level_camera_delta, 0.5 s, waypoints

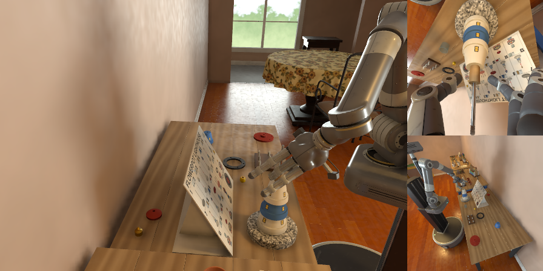R 249 504 799, -39 81 44, -76 0 -66, 57, tips 0 -41 176, 30 121 161, 0 39 178, -30 125 157. Base. Camera 759, 0 43 90, 100 -1 0

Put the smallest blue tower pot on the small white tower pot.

R495440542500511500501t500500500i500505496m500500500r500499500 B500500500
